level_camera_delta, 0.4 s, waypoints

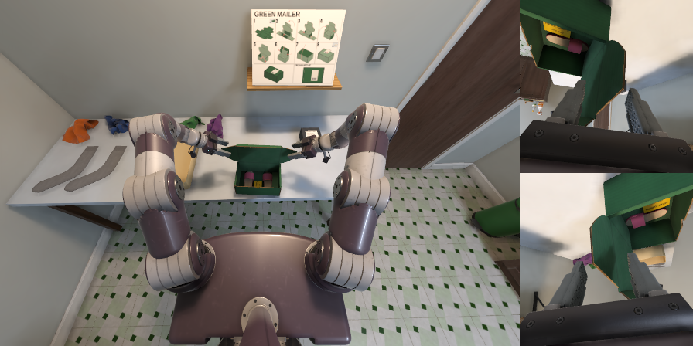R 162 653 547, -67 68 30, -35 7 -93, 60. L -164 652 562, 70 68 23, -25 -6 97, 59. Base. Head 0 57. Camera 1645, 0 84 54, 100 0 0

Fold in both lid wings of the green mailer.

R487511497500506500475 L511510496500494500476 B500500500 E501500
